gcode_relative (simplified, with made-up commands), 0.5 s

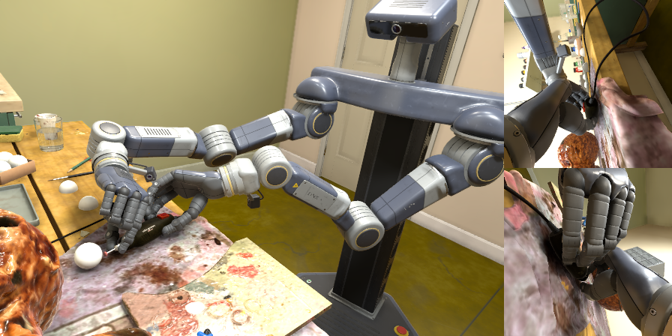R 727 -209 821, 58 39 -72, -7 90 43, 6, tips 14 31 125, 16 61 126, 6 43 67, -10 41 60, -21 40 54. L 639 -211 822, 85 -1 -52, -8 99 -15, 29, tips 14 -26 124, 20 -71 125, 4 -69 124, -12 -66 122, -28 -68 109. Camera 991 232 1175, -76 -53 -38, -60 79 10

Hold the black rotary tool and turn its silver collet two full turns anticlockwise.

T1 G91 G1 X-1.0 Y4.4 Z1.4 A-40.0 B0.4 C0.1 S9.4
T1 M100 (thumb) 0.0 2.9 0.0
T1 M100 (index) 0.3 -3.2 0.0
T1 M100 (middle) 0.1 0.9 3.9
T1 M100 (ring) 0.0 -0.1 2.4
T1 M100 (little) -0.4 0.6 2.6
T2 G91 G1 X0.0 Y0.0 Z0.0 A0.0 B0.0 C0.0 S14.0
